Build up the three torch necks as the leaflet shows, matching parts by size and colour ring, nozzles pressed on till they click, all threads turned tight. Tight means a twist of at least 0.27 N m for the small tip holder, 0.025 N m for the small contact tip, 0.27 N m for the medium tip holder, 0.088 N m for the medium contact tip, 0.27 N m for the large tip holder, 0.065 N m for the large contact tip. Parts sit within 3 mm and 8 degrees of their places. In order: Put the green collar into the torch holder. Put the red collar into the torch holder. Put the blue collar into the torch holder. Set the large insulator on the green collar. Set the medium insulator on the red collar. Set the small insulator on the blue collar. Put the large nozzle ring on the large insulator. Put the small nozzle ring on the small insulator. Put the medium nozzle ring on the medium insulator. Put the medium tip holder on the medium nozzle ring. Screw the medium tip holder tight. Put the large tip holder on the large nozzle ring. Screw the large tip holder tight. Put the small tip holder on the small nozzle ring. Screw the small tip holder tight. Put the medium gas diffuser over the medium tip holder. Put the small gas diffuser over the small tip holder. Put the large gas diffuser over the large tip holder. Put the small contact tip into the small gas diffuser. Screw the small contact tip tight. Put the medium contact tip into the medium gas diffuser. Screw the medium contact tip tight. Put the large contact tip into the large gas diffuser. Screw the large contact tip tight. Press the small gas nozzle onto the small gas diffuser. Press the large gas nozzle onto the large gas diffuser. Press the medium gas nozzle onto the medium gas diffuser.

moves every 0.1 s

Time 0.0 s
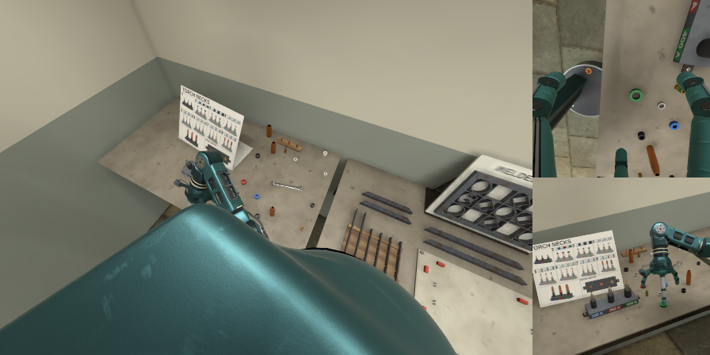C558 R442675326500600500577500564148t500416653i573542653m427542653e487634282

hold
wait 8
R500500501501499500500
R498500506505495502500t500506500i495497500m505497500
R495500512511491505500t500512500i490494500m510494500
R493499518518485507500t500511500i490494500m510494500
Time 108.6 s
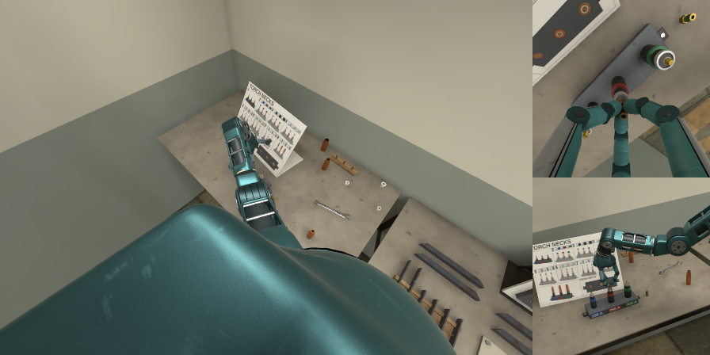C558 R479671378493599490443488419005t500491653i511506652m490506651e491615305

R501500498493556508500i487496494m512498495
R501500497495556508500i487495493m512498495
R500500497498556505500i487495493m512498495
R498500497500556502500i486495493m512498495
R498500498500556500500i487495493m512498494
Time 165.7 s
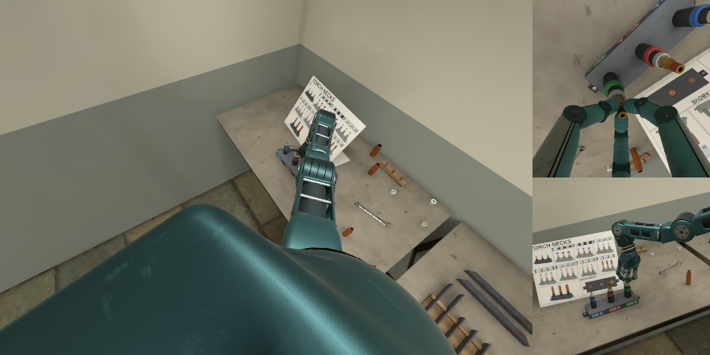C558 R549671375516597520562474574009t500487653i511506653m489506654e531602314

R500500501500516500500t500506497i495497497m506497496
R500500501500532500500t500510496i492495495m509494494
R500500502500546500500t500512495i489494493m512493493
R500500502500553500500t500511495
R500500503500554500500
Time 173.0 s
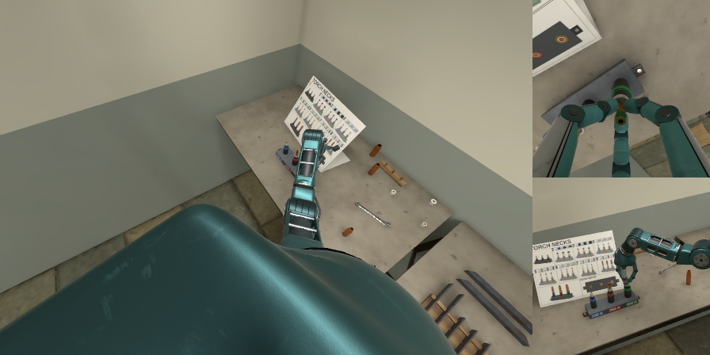C558 R549674375499600500447500415010t500486653i511507653m489506653e523626297

R500501500t500538471i460477457m541476455
R500500500500502500500t500540466i457475450m544475448
R500499500500509500500t500537470i459476455m542476453
R499499500500517500500t500532476i464479464m538478462
R499499500500522500500t500530479i465480468m536479466
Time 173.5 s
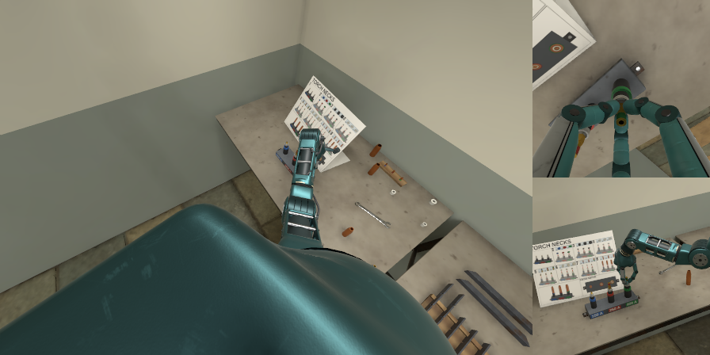C558 R549675375499600500433500426006t500489651i510506651m491505651e522625297

R500499500499525500500t500534475i462478462m539477460
R500499499499527500500t500537470i459476455m542476453
R499499499500527499500t500538469i458476452m543475450
R499499499500524499500
R500499499500519500500
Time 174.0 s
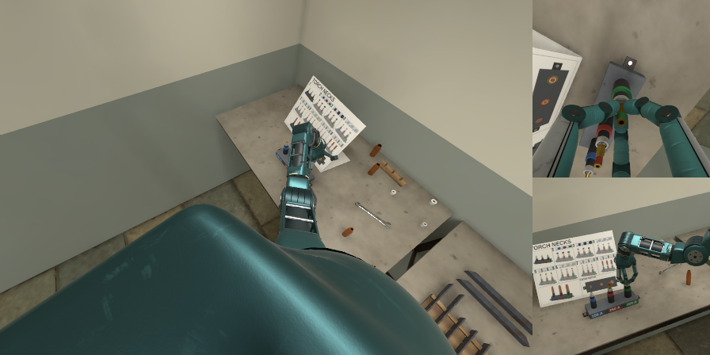C559 R549675375500600500408500462006t500489651i510506651m491505651e520620302

R500499499500514500500
R500499499499510500500
R500499499499506500500
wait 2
Rt500531478i464479466m536479465
R499499499t500511494i486492491m515491491
Rt500499500i500500501m500500501
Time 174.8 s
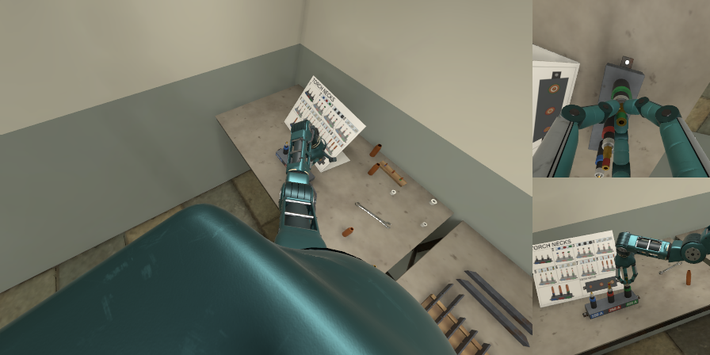C558 R549675375500600500404500472007t500488652i511506651m490506652e520618305

Rt500499500i501500500m499500500
R500500499500502500500t500499499i501501499m499501499
Rt500499499i501501499m499501499
Rt500496499i504503499m495503499
R500499500t500494500i505503501m493504500
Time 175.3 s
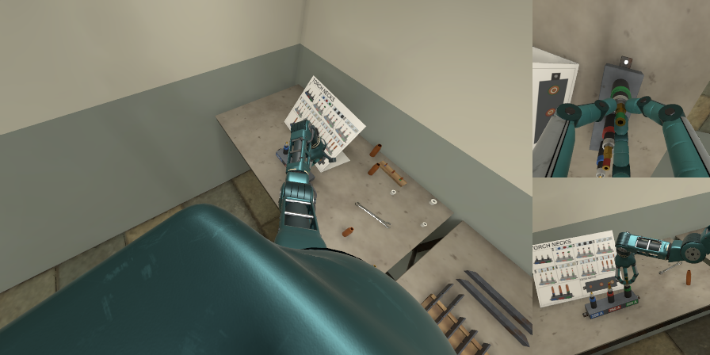C558 R549675375500600500404500474014t500484652i513508651m487507652e520618305

hold
Rt500498501m497502501
hold
hold
R500498500
R500490500
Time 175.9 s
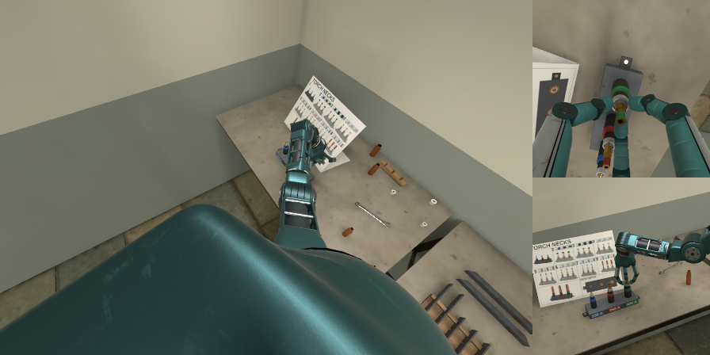C558 R549674375500600500403500474025t500480652i517510652m482511652e520617305

R501481499
R503477495
R507478487500501500500
R514486473500503500500
R521494460499505500500
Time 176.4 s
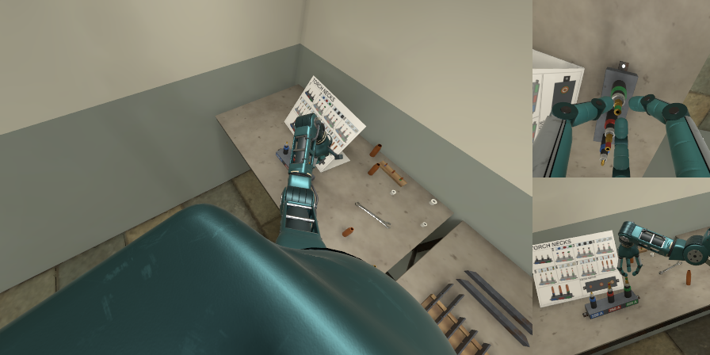C559 R552664369500600501403500476025t500480652i517510652m482511652e522621301

R524501454499505501500
R525505453500505501500
R525508453499505500500
R524509453499505500500
R524509454499505500500
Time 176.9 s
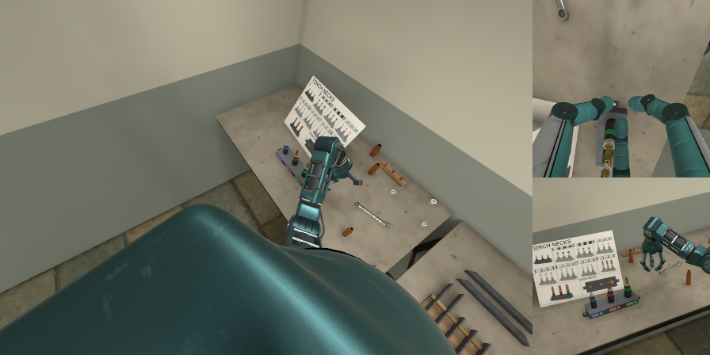C558 R563666346499600500401499484025t500480652i517510652m482511652e526634284

R524510454499505500500
R524510454499506500500
R525510454500506500500
R525510454500505499500
R524510454499505499500
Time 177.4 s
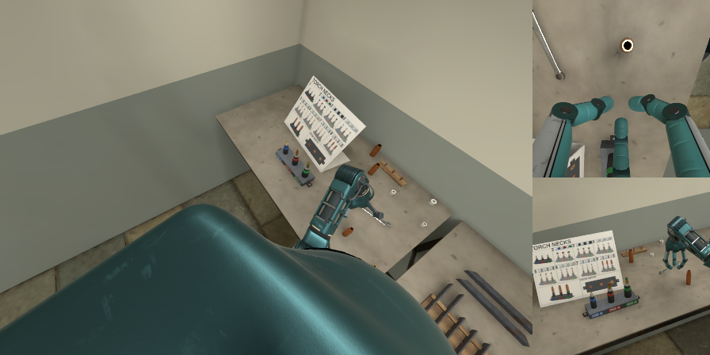C558 R578672319499600501400499495025t500480652i517510652m482511652e527641268

R524511454499506500500
R525511455500507500500
R525512455500507500500
R525512454499507499500
R524513455499507499500
